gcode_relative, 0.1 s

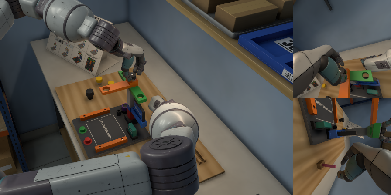R 827 148 129, 72 25 -64, -32 95 1, 13, tips 22 34 154, 23 81 154, 8 54 93. L 699 245 292, 4 1 -100, -90 -44 -4, 34, tips 21 -32 152, 30 -86 154, 6 -87 154. Base. Camera 268 -699 1057, 35 67 -65, 90 -44 3

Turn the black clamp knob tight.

T1 G91 G1 X0.0 Y0.0 Z0.0 A0.0 B0.0 C0.0 S13.3
T2 G91 G1 X0.0 Y0.0 Z0.0 A0.0 B0.0 C0.0 S35.4
T2 M100 (thumb) -0.1 2.5 0.6
T2 M100 (index) 0.0 3.1 0.5
T2 M100 (middle) 0.0 2.8 0.5
